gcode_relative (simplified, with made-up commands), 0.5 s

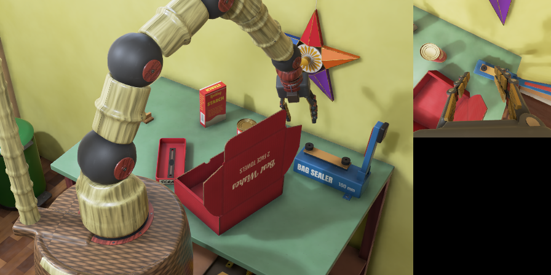R 641 -373 239, 32 -19 -93, 6 -97 22, 65. Base. Camera -898 -463 1425, 74 19 -64, 24 -97 -1

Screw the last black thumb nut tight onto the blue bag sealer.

M2
